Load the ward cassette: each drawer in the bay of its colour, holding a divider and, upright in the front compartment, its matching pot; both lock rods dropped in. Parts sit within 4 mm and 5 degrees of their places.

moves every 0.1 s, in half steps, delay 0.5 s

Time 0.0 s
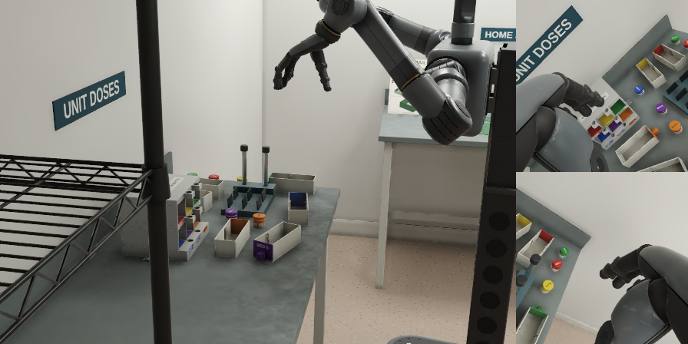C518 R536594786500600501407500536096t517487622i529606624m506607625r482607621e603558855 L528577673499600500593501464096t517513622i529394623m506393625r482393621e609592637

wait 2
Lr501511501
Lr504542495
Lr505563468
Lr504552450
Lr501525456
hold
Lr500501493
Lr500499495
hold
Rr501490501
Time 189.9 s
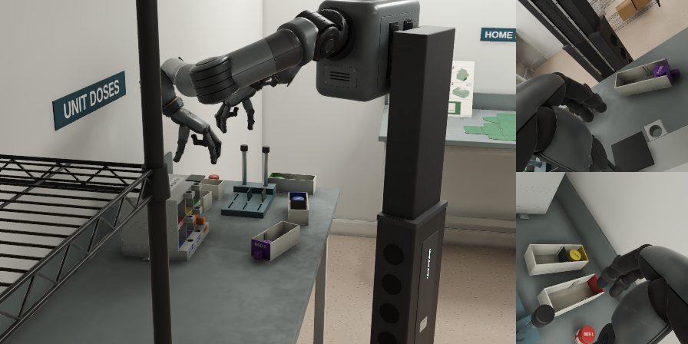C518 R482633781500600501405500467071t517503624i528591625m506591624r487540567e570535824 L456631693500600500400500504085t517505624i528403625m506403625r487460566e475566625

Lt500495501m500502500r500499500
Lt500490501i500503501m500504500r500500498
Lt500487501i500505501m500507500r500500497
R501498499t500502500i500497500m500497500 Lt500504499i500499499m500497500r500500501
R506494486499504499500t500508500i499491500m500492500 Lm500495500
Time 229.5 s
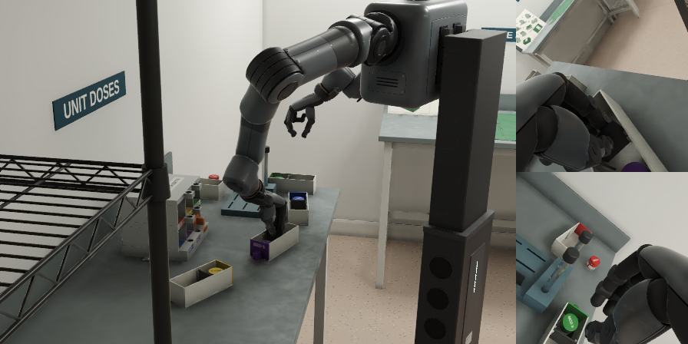C518 R531637778492600500402492519016t517530623i525563624m506563624r487541566e629547809 L507673666500599510435508424000t517454621i525438626m506440623r486457556e508557594

L492502491507498499500
L495500494504500499500
hold
hold
hold
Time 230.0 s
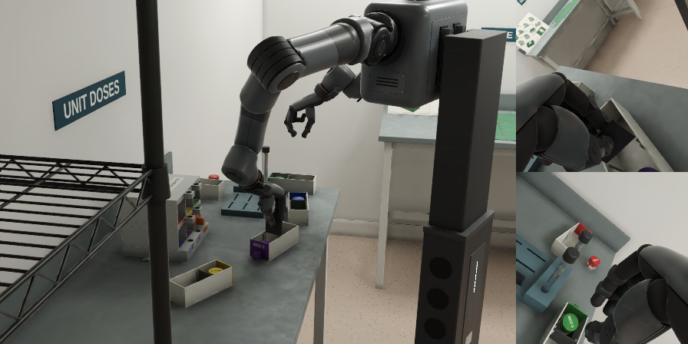C518 R531637778492600500402492519016t517530623i525563624m506563624r487541566e629547809 L507667665501599512436509424000t517454621i525438626m506440623r486457556e509552593

L500506500
L500512500500502497500
L501514499e493512510
L500514500e496506504
L499516501
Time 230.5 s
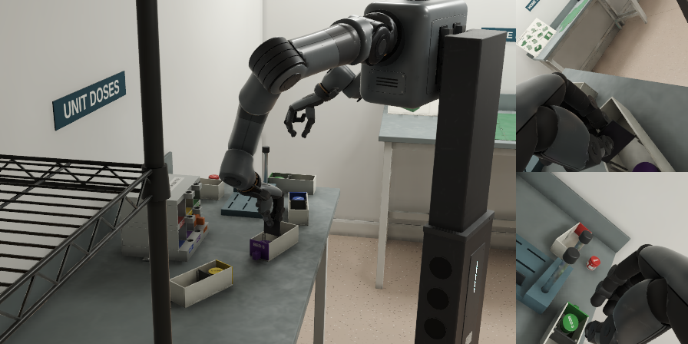C518 R531637778492600500402492519016t517530623i525563624m506563624r487541566e629547809 L506667664501599516436513424000t517454621i525438626m506440623r486457556e510552592

L503522500
L503522500
L501522499
L499514499
hold
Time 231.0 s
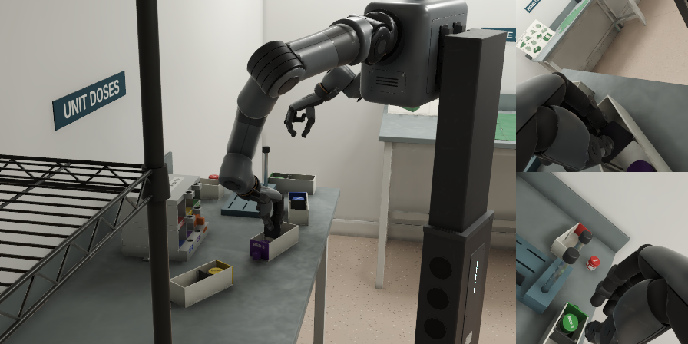C518 R531637778492600500402492519016t517530623i525563624m506563624r487541566e629547809 L506670664503599516436514425000t517454621i525438626m506440623r486457556e509555593

hold
hold
Lt501497498i500502499m500502499
L500498500t500499500i500501500m500501500
Lt500501500i500499500m500499500
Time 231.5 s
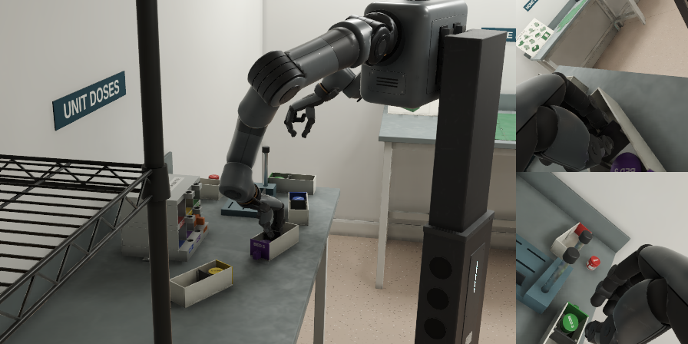C518 R531637778492600500402492519016t517530623i525563624m506563624r487541566e629547809 L506675664503599516436514425000t517454621i525438626m506440623r486457556e509559594

Lt500501500i500498500m500498500
Lt500502500i500498500m500497500
Lt500503500i500497500m500497500
Lt500504500i500497500m500497500
Lt500508501i500498499r500501504
Lt500509502i500500499m500500501r500501505
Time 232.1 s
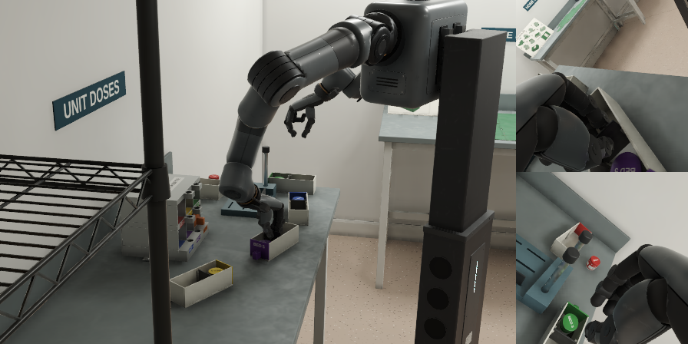C518 R531637778492600500402492519016t517530623i525563624m506563624r487541566e629547809 L506675664503599516436514425000t517455621i525438626m506439623r486457556e509559594

Lt500508502i500502499m500502501r500501505
Lt499506501r500501506
L500498500t499505501
hold
L499498501
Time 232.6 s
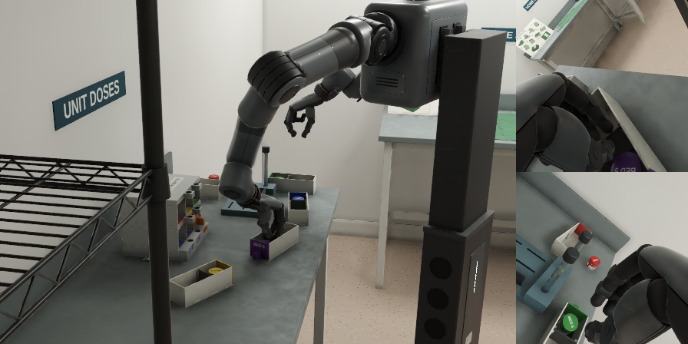C518 R531637778492600500402492519016t517530623i525563624m506563624r487541566e629547809 L506675664503599516436514425009t517460621i525434626m506435623r487458557e509559594

L500490500t500501500
L500476500
L500462500r500500501
L501452501
L503452500500500500500i500501500
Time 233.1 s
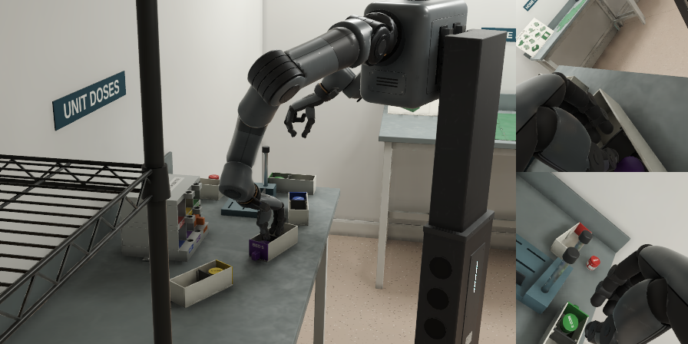C518 R531637778492600500402492519016t517530623i525563624m506563624r487541566e629547809 L506674664503599515436514425016t517469623i525436625m506437624r487459565e509559594

L501458501r500500501
L500472500
L500488500
hold
hold
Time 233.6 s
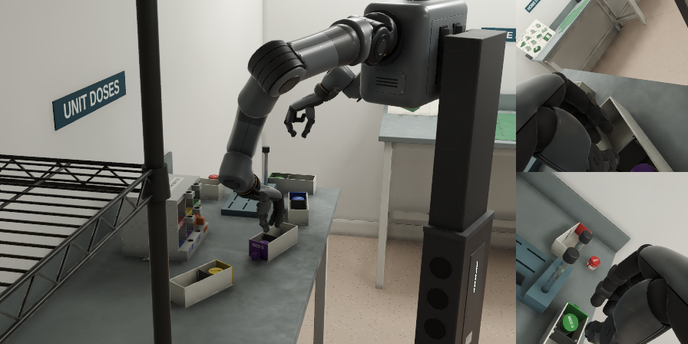C518 R531637778492600500402492519016t517530623i525563624m506563624r487541566e629547809 L506667664502599515436513425017t516470623i525436625m506437624r487459566e509553593

B500500503
B500500510
B500500522
R499500499 L500500497 B500500534
B500500544
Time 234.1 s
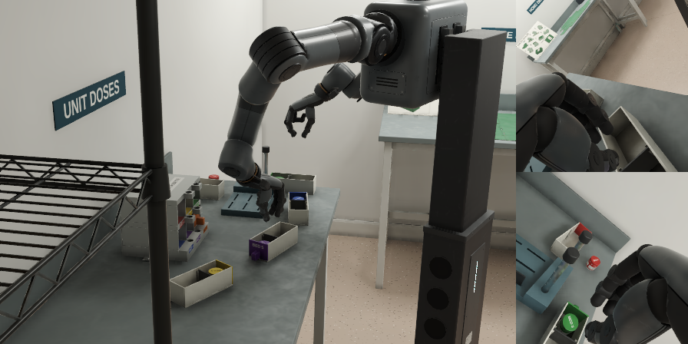C518 R531637778492600500402492519016t517530623i525563624m506563624r487541566e629547809 L506661664502599516436513425017t516470623i525437625m506437624r487459567e510547592

B500500553
B500500561
R499498498 B500500568
L502500499 B500500573
R501500497 B500500578
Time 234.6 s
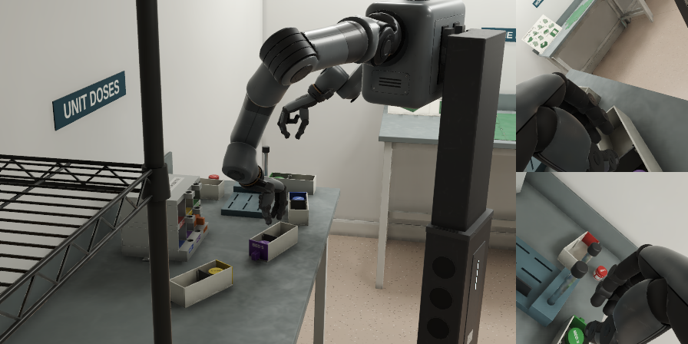C518 R524637773492600499401492512016t517530623i525563624m506563624r487541566e622547810 L508661657501599516441513420017t516470623i525437625m506437624r487459567e515547587

B500500581
B500500582
B500500581
B500500578
B500500573
